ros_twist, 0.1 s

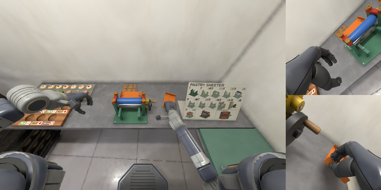R 547 -185 893, 47 -2 -89, 88 -4 47, 0, tips 18 46 122, 23 59 124, 6 54 126, -10 42 57, -22 41 51. L 402 305 1102, 0 0 -100, -98 18 0, 40, tips 15 -19 125, 24 -75 126, 6 -75 125, -10 -40 66, -21 -39 60. Base. Head 0 48. Camera 112 1 1530, 67 0 -75, 0 -100 0

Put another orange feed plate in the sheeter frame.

right_twist: {linear: {x: 0.000, y: 0.000, z: 0.000}, angular: {x: 0.00, y: 0.00, z: 0.00}}
right_gripper: {position: 0.000}
right_thumb: {thumb_x: 0.000, thumb_y: 0.000, thumb_z: 0.000}
right_index: {index_x: 0.000, index_y: 0.000, index_z: 0.000}
right_middle: {middle_x: 0.000, middle_y: 0.000, middle_z: 0.000}
right_ring: {ring_x: 0.000, ring_y: 0.000, ring_z: 0.000}
right_little: {little_x: 0.000, little_y: 0.000, little_z: 0.000}
left_twist: {linear: {x: 0.000, y: 0.000, z: 0.000}, angular: {x: 0.00, y: 0.00, z: 0.00}}
left_gripper: {position: 0.040}
left_thumb: {thumb_x: 0.000, thumb_y: 0.000, thumb_z: 0.000}
left_index: {index_x: 0.000, index_y: 0.000, index_z: 0.000}
left_middle: {middle_x: 0.000, middle_y: 0.000, middle_z: 0.000}
left_ring: {ring_x: 0.000, ring_y: 0.000, ring_z: 0.000}
left_little: {little_x: 0.000, little_y: 0.000, little_z: 0.000}
cmd_vel: {linear: {x: 0.000, y: 0.000}, angular: {z: 0.00}}
head: {pan: 0.00, tilt: 0.00}
